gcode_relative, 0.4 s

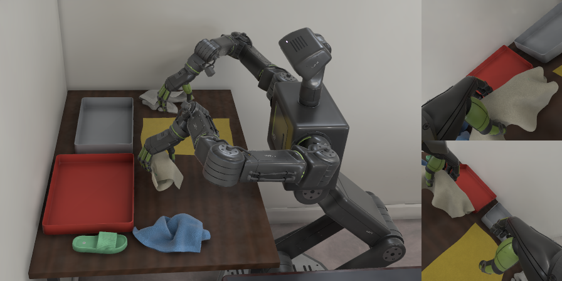R 412 -246 963, 0 -1 -100, 98 21 0, 70, tips 15 5 124, 21 89 125, 4 89 125, -13 90 121, -27 91 108. L 493 16 908, 6 0 -100, -100 0 -6, 61, tips 16 3 124, 21 -74 126, 4 -72 125, -13 -66 121, -27 -68 110. Base. Camera 537 1388 1935, -13 -82 -56, -99 12 6

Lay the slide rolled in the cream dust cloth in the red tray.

T1 G91 G1 X-2.4 Y0.0 Z1.0 A0.0 B0.0 C0.0 S69.7
T2 G91 G1 X-2.3 Y-0.1 Z1.6 A0.0 B0.0 C0.0 S46.4
M100 (base) 34.2 0.0 0.0
